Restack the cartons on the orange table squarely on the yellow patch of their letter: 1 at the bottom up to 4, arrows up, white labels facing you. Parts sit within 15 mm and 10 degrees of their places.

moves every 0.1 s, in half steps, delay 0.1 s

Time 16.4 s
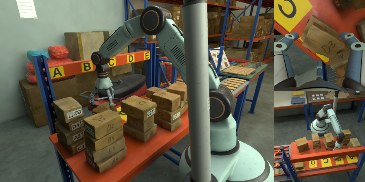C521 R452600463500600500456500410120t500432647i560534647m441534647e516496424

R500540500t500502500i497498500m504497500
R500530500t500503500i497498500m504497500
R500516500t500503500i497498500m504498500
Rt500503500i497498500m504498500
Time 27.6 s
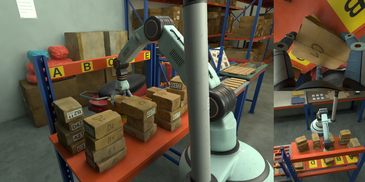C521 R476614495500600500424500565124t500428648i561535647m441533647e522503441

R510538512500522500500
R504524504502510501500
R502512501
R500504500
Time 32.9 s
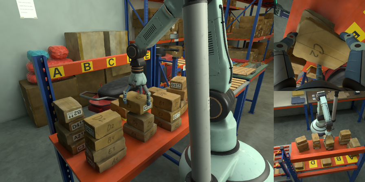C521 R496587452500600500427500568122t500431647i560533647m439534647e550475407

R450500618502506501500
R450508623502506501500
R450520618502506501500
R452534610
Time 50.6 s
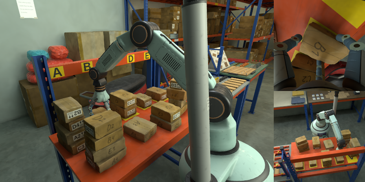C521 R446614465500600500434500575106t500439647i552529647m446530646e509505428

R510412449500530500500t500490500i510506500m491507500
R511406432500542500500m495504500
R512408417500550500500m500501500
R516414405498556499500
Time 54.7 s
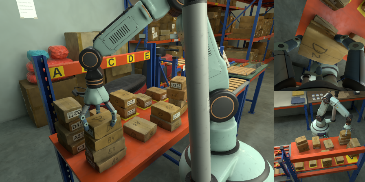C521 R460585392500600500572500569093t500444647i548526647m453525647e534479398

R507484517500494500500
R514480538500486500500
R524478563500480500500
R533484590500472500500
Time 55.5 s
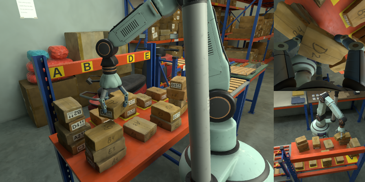C521 R472581426500600499540501591093t500444647i548526647m453525647e544476404

R546504623503458499500
R546506623503458499500
R546506623503458499500
R546504623503460499500i488496499
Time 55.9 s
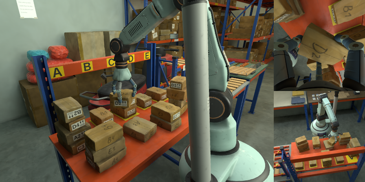C521 R482582452499600499510501599093t500444647i548526647m453525647e544477409

R546506623501460498500
R546506623501458498500
R545506621503460499500
R546506623503460499500
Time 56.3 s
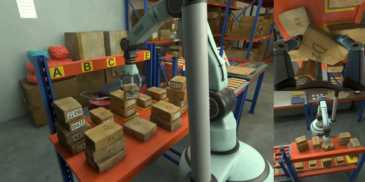C521 R492583479500600499479501598093t500444647i548526647m453525647e541482420

R547508622503460499500
R545512621502460501500
R542520617502460501500
R540536609503462499500
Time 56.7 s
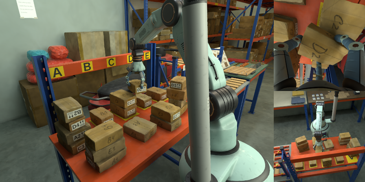C521 R501585505499600499451501587093t500444647i548526647m453525647e538490435

R536552598503466499500
R530568580503474499500
R521576557502482501500
R511566537502488501500
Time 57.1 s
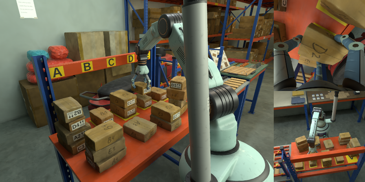C521 R508599523500600499434500575093t500444647i548526647m453525647e537502450

R506550519503492499500
R501530507
R500516500
Rm512497499
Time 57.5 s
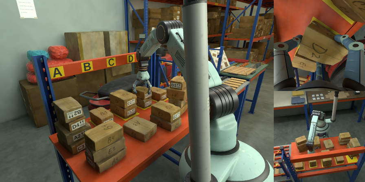C521 R509606526500600500431500573093t500444647i548526647m452525647e536506453

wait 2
R498504499t500502500i494498500m506498500
R498500499t500499500i499500500m500499500
R498488499t500498500i502501500m498501500
R501472498500502500500t500496500i503502500m497502500
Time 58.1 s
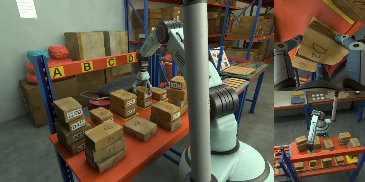C521 R509605526500600500432500573096t500443647i549526647m451526646e537505453

R513452493500510500500t500490500i509506500m491506500
R529436487500520500500t500487500i513509500m487509500
R548424479500532500500i509507500m490507500
R568420471498542499500
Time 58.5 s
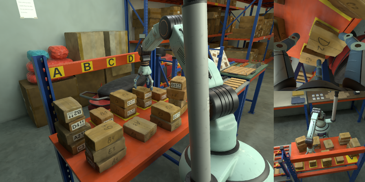C521 R515592523500600501443499582123t500430647i561534647m439534647e541498447

R580424464498552499500
R588430461500558500500m500501500
R594436460500560500500
R596444459498562499500
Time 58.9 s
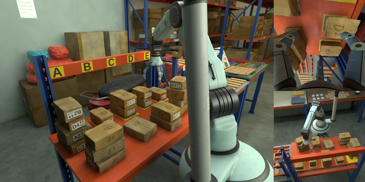C521 R534577515499600501482499598126t500429647i561535647m438535647e550486435

R600458456498566499500
R603470455498568499500
R594484460498562499500
R582494465498552499500
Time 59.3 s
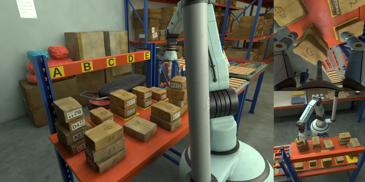C521 R555570506499600501531500595126t500429647i561535647m438535647e557479424

R559500476499538497500
R537500485499524497500
R517500493498512499500
R505500498
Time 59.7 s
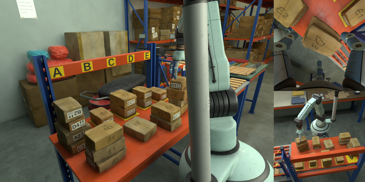C521 R565570502499600500550500587126t500429647i561535647m438535647e559478421

hold
hold
R500512500t500505500i496498500m504498500
R501526498
R499540497i496498500m504498500
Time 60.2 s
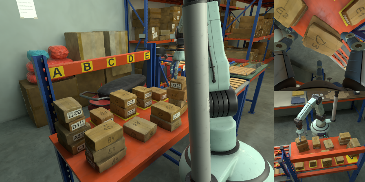C521 R565571502500600500550500587121t500432647i559534647m440535647e559478422

R499546497t500502500i496498500m504498500
R501540498t500502500i496498500m504497500
R501528498t500502500i496497500m504497500
R500514500t500503500i496497500m504497500
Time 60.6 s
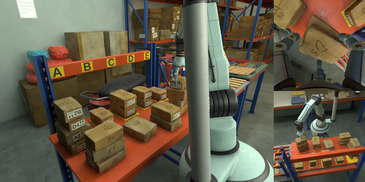C521 R565580501500600500550500587112t500435647i555532647m445532647e559479425

Rt500503500i496497500m504498500
Rt500503500i496498500m505498500
R500500500t500503500i495498500m505498500
Rt500504500i495498500m504497500
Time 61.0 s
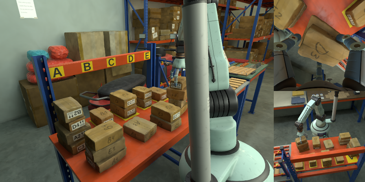C521 R565581501500600500550500587102t500439647i550529647m450529647e559479425

Rt500504500i499500500m500499500
Rt500504500
Rt500504500m500501500
Rt500504500
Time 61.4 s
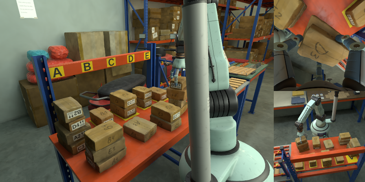C521 R565581501500600500550500587098t500444647i550528647m450528646e559479425

hold
Rt500499500i498499500m503499500
Rt500502500i493495500m508496500
Rt500506500i488493500m512493500
Rt500509500i487493500m513493500
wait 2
R495494502500496500500
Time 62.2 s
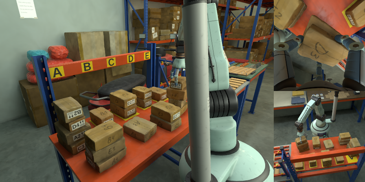C521 R565581501500600500550500587093t500446647i548527647m452527647e559479425

R486486506500490500500
R463480515500476500500
R440478526500462500500
R414484538500446500500
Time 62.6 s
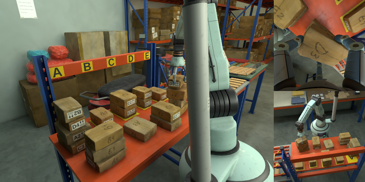C521 R557578504500600500534500594093t500446647i548527647m452527647e557480426

R396492547502432501500
R386502550502426501500
R383510551500424500500
R385522552499424502500
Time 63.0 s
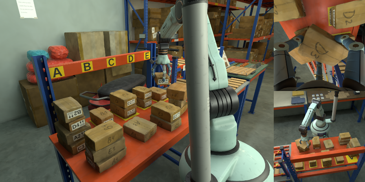C521 R533578515501600500480500598093t500446647i548527647m452527647e550486436

R391534549501428503500
R406544540501438503500
R427550531502452501500
R454548522502468501500
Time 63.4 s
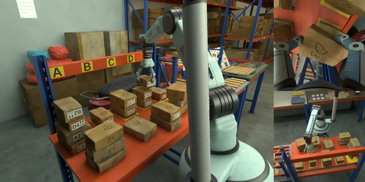C521 R512587524501600500438501578093t500446647i548527647m452527647e540498447

R474540512501484503500
R490528506501494503500
R497514501
hold
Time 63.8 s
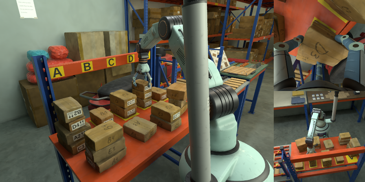C521 R509593525500600500432500573093t500446647i548527647m452527647e538501450

R500504500
R500504500500500500500
hold
Rt500506500i490496500m509495500
Rt500502500i496498500m503498500
R500500500t500499500i501500500m499500500
R500488500t500497500i503501500m498502500
R500472500t500495500i504502500m496503500
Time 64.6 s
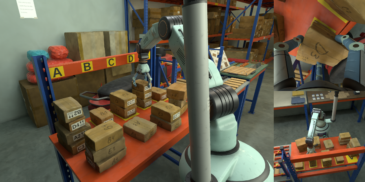C521 R509593525500600500432500573096t500445647i549528647m451527647e538501450

R495452493t500485500i513508500m487508500
R485442481t500482500i514509500m486509500
R469440463502500501500m490506500
R453446446504500502500i504503499
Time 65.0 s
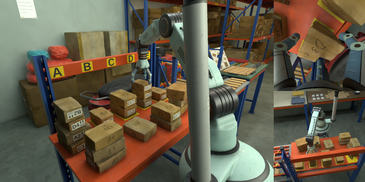C521 R506582522500600500432499573127t500428647i562535647m438536647e538496444

R438460427503502504500t500499500
R426476414503502504500t500501500
R422484410504500504500
R419484406504500504500
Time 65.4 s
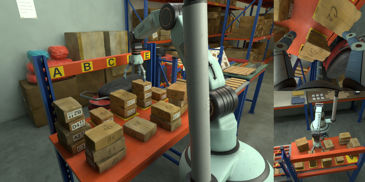C521 R492575506497600504432496574132t500426647i564537646m436537647e537488431

R419484406504500506500
R421486407504500506500
R421486407503502504500
R419484406503502504500
